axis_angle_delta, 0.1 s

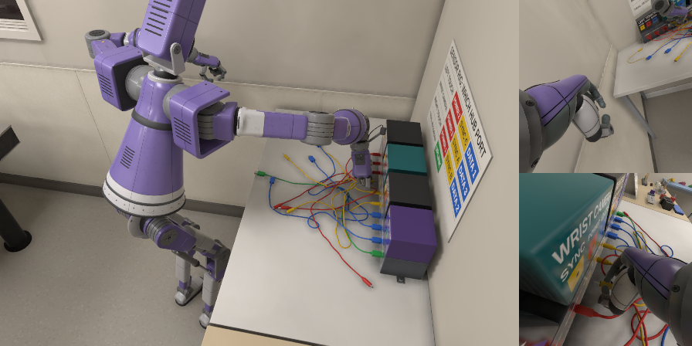R 465 -546 23, 26 -23 -94, -89 -44 -14, 0, tips 18 35 106, 19 54 108, 6 45 63, -10 43 56. L 428 188 188, 14 -12 -98, -77 60 -19, 7, tips 17 -31 106, 18 -63 108, 6 -43 74, -10 -40 66. Base. Camera -531 -922 1041, 53 49 -69, 66 -75 -3

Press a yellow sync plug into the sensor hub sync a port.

right position: 0.2 -0.5 -0.1; rotation: 0.81 0.48 -0.33 0.9; gripper: 0.0; thumb: 0.3 2.4 -1.6; index: 0.5 -2.3 -1.7; middle: 0.0 0.0 0.0; ring: 0.0 0.0 0.0
left position: 0.0 0.0 0.0; thumb: 0.0 0.0 0.0; index: 0.0 0.0 0.0; middle: 0.0 0.0 0.0; ring: 0.0 0.0 0.0
base: 0.0 0.0 0.0
